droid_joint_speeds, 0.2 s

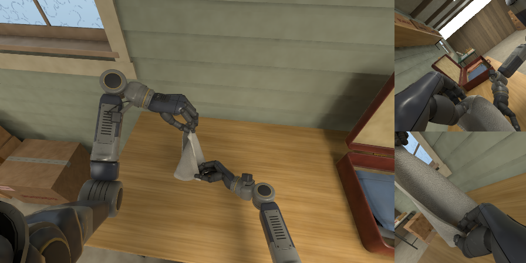R joints 12 2 -23 77 84 -53 -15, 432 62 957, -22 94 -26, 97 23 0, 0, tips 16 44 122, 20 59 125, 4 58 125, -12 53 122, -28 55 109. L joints 22 42 -15 83 85 -106 -59, 476 94 1160, -1 -50 -86, 0 86 -50, 0, tips 20 -44 122, 23 -59 126, 4 -57 125, -13 -52 121, -27 -54 109. Torso joints 717. Base. Head 9 49. Camera 111 12 1575, 65 10 -75, 15 -99 0

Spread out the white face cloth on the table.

[0.00, 0.00, 0.00, 0.00, 0.00, 0.00, 0.00, 1.00, 0.000, 0.000, 0.000, 0.000, 0.000, 0.000, 0.000, 0.000, 0.000, 0.000, 0.000, 0.000, 0.000, 0.000, 0.000, 0.00, 0.00, 0.00, 0.00, 0.00, 0.00, 0.00, 1.00, 0.000, 0.000, 0.000, 0.000, 0.000, 0.000, 0.000, 0.000, 0.000, 0.000, 0.000, 0.000, 0.000, 0.000, 0.000, 0.000, 0.000, 0.000, 0.00, 0.00, 0.00]
